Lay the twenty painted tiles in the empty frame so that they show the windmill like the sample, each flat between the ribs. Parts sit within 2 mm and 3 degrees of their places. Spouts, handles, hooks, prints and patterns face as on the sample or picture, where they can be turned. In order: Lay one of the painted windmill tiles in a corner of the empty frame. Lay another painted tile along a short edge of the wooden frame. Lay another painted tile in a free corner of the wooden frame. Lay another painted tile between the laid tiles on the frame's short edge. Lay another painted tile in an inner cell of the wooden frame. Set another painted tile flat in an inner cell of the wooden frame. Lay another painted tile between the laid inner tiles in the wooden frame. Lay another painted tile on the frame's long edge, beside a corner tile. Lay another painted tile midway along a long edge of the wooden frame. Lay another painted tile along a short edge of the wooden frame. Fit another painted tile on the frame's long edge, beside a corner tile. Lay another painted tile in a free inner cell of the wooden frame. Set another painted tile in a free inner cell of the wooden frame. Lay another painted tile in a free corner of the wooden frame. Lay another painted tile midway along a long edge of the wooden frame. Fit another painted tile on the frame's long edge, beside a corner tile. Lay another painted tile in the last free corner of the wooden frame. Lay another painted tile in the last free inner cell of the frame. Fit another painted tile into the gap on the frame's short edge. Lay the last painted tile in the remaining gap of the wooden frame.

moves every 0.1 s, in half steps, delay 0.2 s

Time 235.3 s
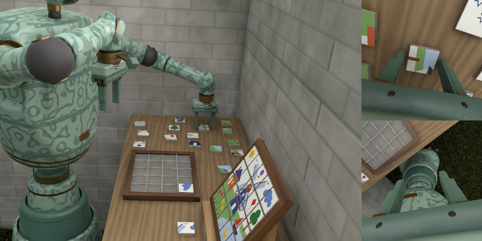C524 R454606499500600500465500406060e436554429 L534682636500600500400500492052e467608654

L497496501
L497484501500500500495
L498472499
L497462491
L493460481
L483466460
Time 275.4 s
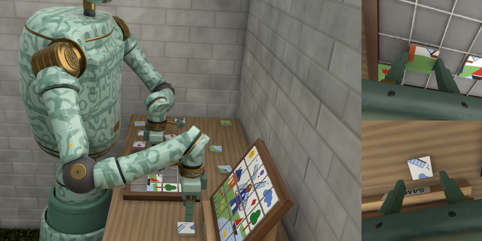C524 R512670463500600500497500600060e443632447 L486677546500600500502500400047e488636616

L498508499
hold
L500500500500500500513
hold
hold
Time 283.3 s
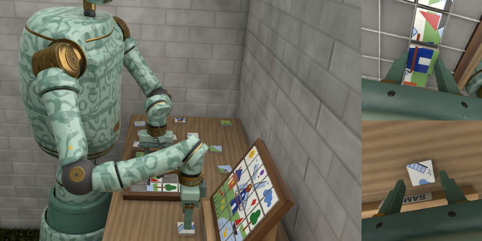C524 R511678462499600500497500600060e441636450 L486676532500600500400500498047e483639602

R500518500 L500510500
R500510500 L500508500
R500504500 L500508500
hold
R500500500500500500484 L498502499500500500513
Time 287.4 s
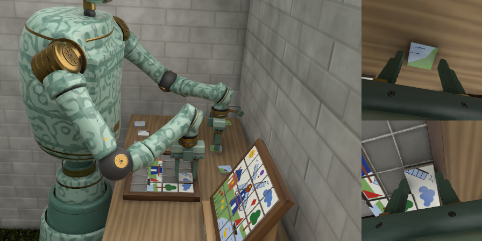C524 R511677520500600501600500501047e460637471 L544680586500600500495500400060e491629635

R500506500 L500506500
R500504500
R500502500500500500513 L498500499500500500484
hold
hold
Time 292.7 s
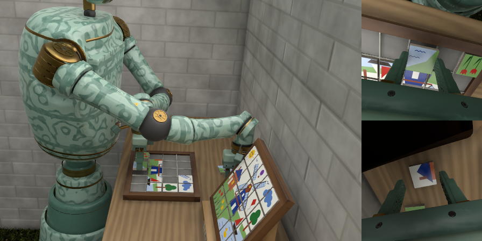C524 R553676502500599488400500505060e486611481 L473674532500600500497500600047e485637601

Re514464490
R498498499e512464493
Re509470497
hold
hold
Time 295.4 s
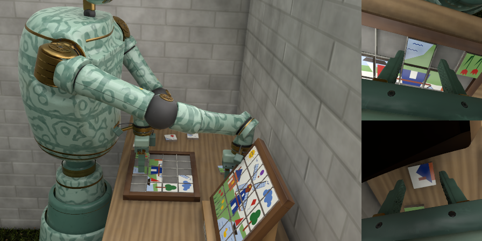C524 R553676502500599489400500505060e490600478 L476675535500600500492500600060e486637605

L583488574502466501500
L588490580500464500500
L589492583501464498500
L586494587501462498500e503482579
L584496590500462500500e495484576
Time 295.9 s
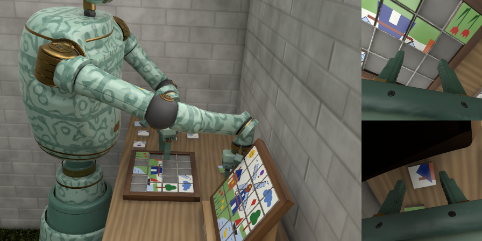C524 R553676502500599489400500505060e490600478 L497672554500600500463500593060e491633624

L582498593500462500500e492484574
L581498595503462499500e493480568
L578498595503462499500e491480561
L575498596500462500500
L573500599500462500500
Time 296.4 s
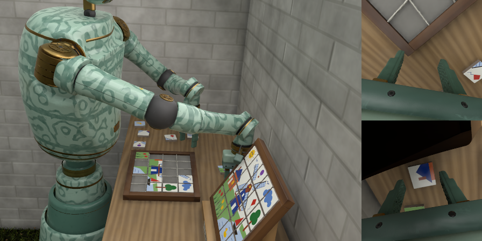C524 R553676502500599489400500505060e490600478 L517671576500600500436499577060e490629640

L572500601501460498500
L569500602501460498500
L566500602501462498500e488484535
L564502605500462500500e490486529
L562502609500462500500e492484526
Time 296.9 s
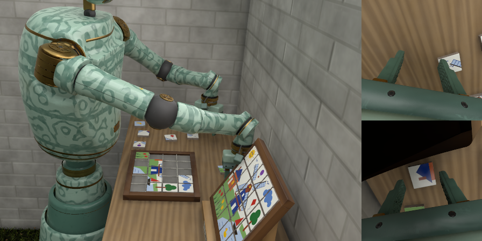C524 R553676502500599489400500505060e490600478 L538671605500600500411500546060e486622655

L559502609501462498500
L558504608501462498500
L555508609501464498500
L550510605501464498500
L542510593501468498500
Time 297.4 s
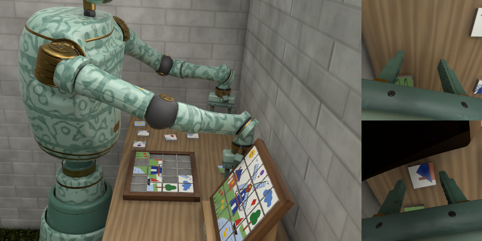C524 R553676502500599489400500505060e490600478 L553673634499600499401499513060e486618660

L533508577501474498500
L522506550501484498500
L513502528503492499500
L505502511
hold
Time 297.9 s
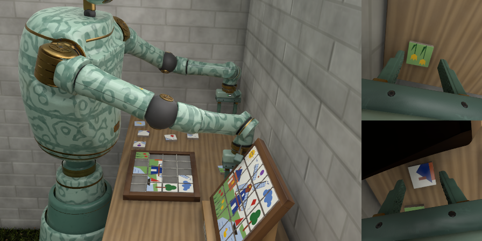C524 R553676502500599489400500505060e490600478 L561675652500600499400500494060e489615660

hold
hold
R499508502500502500500
R498516503
R498522503
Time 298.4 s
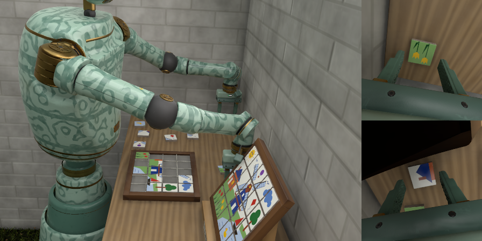C524 R553676502499599489400500505060e490600478 L561675652500600500400500493060e489615659

R499524502
R500522500
R500516500
R499510502
R500506500
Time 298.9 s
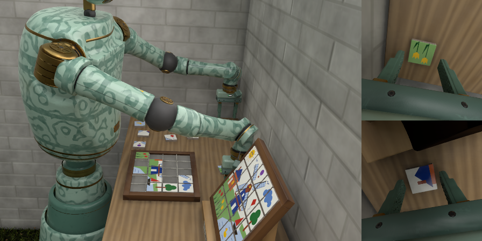C524 R553682503499599489400500506060e490603482 L561675652500600500400500493060e489615659

hold
R498500499500500500484
hold
hold
hold
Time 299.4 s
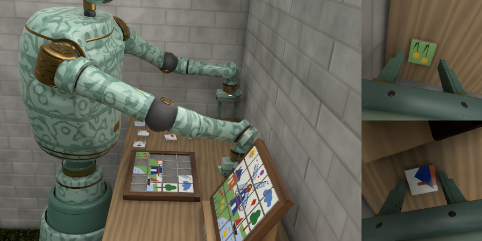C524 R553683503499599489400500506047e490604482 L561675652500600500400500493060e489615659

R500496500
R500484500500500500495
R497470501
R493462503500496500500
R488460504500488500500
R474466507502474501500
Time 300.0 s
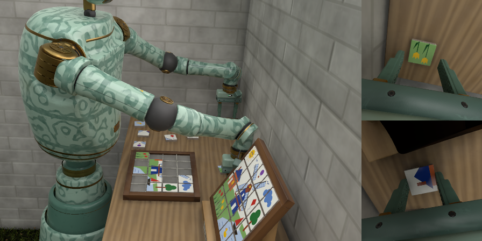C524 R552679503499599489400500505047e490602480 L561675652500600500400500493060e489615659

R459474511502458501500
R448478513500442500500e486484442
R438480514499432502500
R433482513501428503500
R432484512501426503500
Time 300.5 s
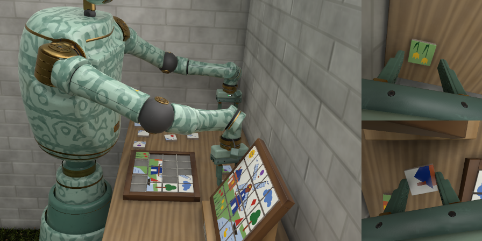C524 R542671506505599490407501464047e486597465 L561675652500600500400500493060e489615659

R432484508499424502500
R433484506499422502500
R433486503501422503500
R433488499501424503500
R435488497502424501500
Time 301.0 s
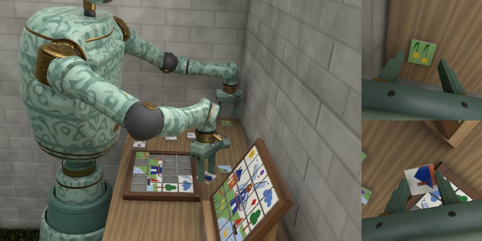C524 R527667508510599494445500417047e481597454 L561675652500600500400500493060e489615659

R436488496502424501500
R435488493500424500500
R437490489499424502500
R437492487499424502500
R437494482501424503500
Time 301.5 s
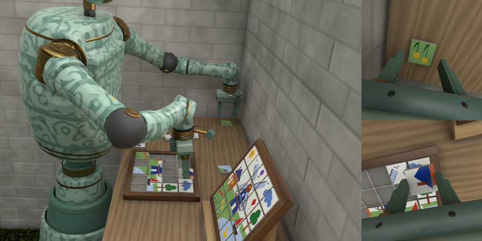C524 R510664506512599501511500401047e471597443 L561675652500600500400500493060e489615659

R437496479502424501500
R438496478502424501500
R439500476500424500500
R441502473500424500500
R441504470500426500500
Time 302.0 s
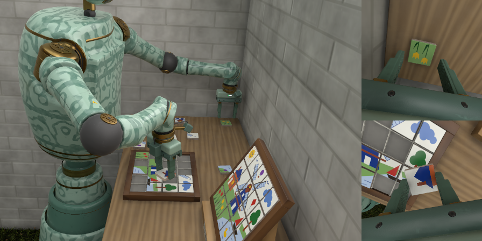C524 R492663501507599509576500435047e457596431 L561675652500600500400500493060e489615659

R443506469500428500500
R451506469500438500500
R460508473500448500500
R473506482500464500500
R484504492499480502500
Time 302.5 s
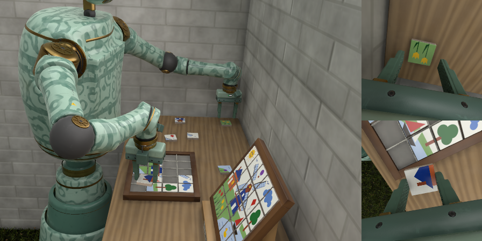C524 R479664493502599511599500489047e443594424 L561675652500600500400500493060e489615659

hold
R498498499500498500500
hold
hold
R499498504500496500500
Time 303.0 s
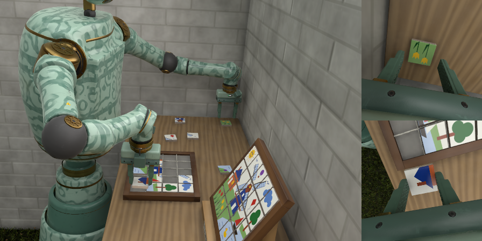C524 R477665491500599511600500499047e442594423 L561675652500600500400500493060e489615659

R502498511500488500500
R506496521500472500500
R509492530500458500500
R513492542500442500500
R515494549500432500500
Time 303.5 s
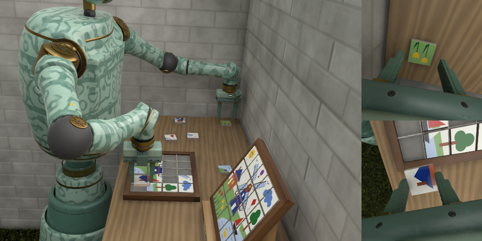C524 R478664494498599511599500513047e444595425 L561675652500600500400500493060e489615659

R517496554500428500500
R515498556501426498500
R515502556503426499500
R517504554502426501500
R518504555500426500500
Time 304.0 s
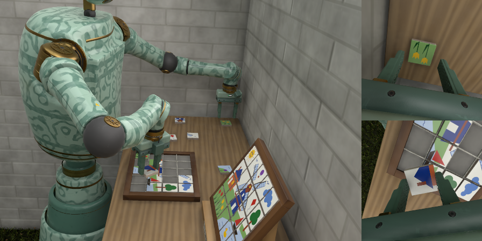C524 R482663508492599508573500569047e460598434 L561675652500600500400500493060e489615659

R518506555501424498500
R517508554501424498500
R517508554501426498500
R517508557501426498500
R517508557500424500500
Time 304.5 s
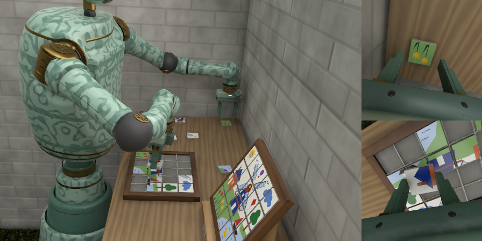C524 R487665523489599501512500599047e475602449 L561675652500600500400500493060e489615659

R515510556500424500500
R517510554503426499500
R517510554503426499500
R517510554501424498500
R517512557501424498500
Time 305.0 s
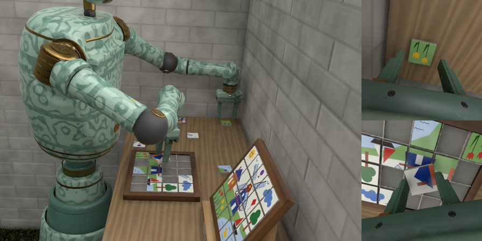C524 R491668539491599494441499581047e485607470 L561675652500600500400500493060e489615659

R515512556500426500500
R517512554500426500500
R516514552501428498500
R514514548503438499500
R511512538503448499500
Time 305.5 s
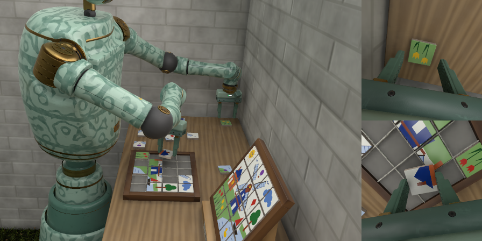C524 R495671552496599489405500532047e487611484 L561675652500600500400500493060e489615659

R507508526500466500500
R506504513500480500500
R501502506
hold
hold
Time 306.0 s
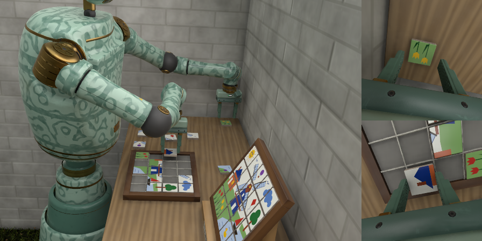C524 R498674560500599489400499498047e486614494 L561675652500600500400500493060e489615659

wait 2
R498504499501500498500 L500508500
R497508498 L500516500
R497512498 L498522499
R498514499 L498524499
R498512499 L498522499
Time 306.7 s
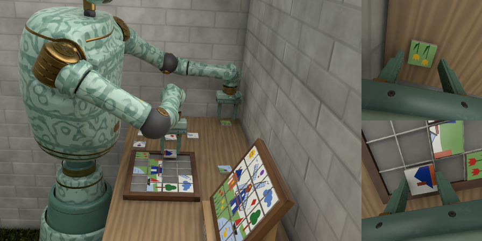C524 R497675560500599490400500498047e486615493 L561677652500600500400500493060e489616658

R500510500 L500516500
R500508500 L500510500
R499508502 L500506500
L500502500500498500500
R498502499500500500513 L497500501500498500484
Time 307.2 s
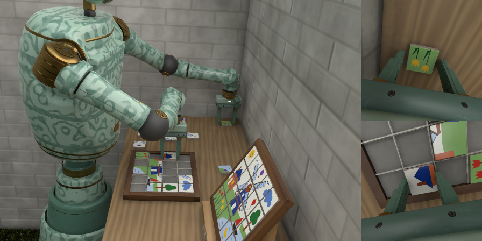C524 R497679560500599490400500498047e484617494 L561682652500600500400500493060e490617657

hold
hold
R500498500 L500498500
L500496500
R500492500e497502501 L500484500500500500495
R498486499 L498470499
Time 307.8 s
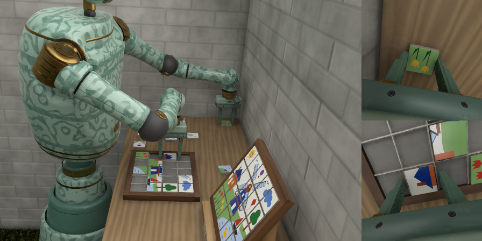C524 R497679560500599490400500498060e484618494 L561682652500600500400500492047e490617657

R498482496 L493462493500504500500
R498480492500504500500 L485462483500508500500
R498478482500506500500 L470466466500514500500
R497478469503510499500 L455474446500522500500
R494478458503512499500 L436482426499532502500
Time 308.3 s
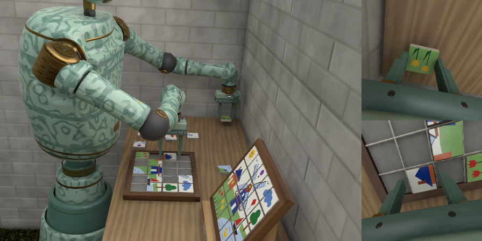C524 R497675558500599490400500499060e485616493 L559674650500600501400500496047e488616660

R497478450503514499500 L425486411497538501500
R497478447502516501500 L419490405499542502500
R495478446502518501500 L417494404499542502500
R496480445503518499500 L417496401499542502500e488518497
R494482443503516499500 L417496401499542502500e493522488
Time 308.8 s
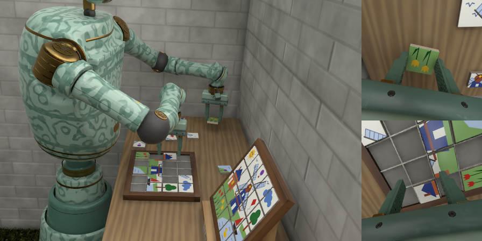C524 R497669547499600492401500512060e485612480 L542670629501600501404501527047e480617666

R494482443503516499500 L417496401499544502500
R496482445502518501500 L417498401499544502500
R495486446502518501500 L419500402499542502500
R495488446503516499500 L419500402499542502500
R496488445503516499500 L419500402499542502500e517532446
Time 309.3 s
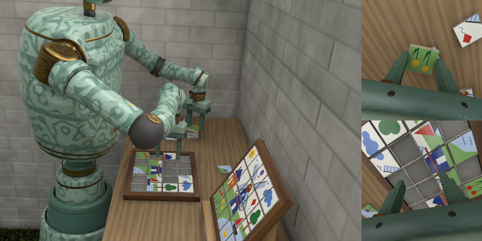C524 R496665530499600495404500529060e481608462 L519670601501600500423500564047e480623662

R497490443503518499500 L419500402499542502500e518534437
R494496443503518499500 L419500402500542500500e521534430
R494500443503516499500 L419500402500542500500e522530423
R496502445501516498500 L419502405500542500500e519528417
R497506447501516498500 L419506405499542502500e514526411
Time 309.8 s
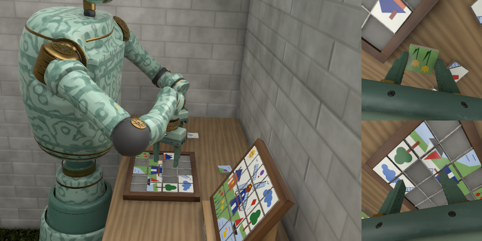C524 R495663517499600498409500542060e474606450 L500671578500600500450500587047e484630649

R495508453501514498500 L421508406497542501500e506526405
R497508462501512498500 L424508408497540501500e501522405
R498506474500508500500 L432508421500534500500e506508415
R500504486500504500500 L444508436500528500500e507502428
L463506458499518502500e499502454
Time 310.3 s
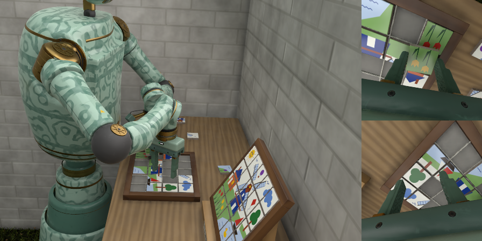C524 R494665505500600500415500553060e464605439 L479673554500600500485500599047e487636625

L478504476497510501500
hold
L497500498500502500500
hold
hold
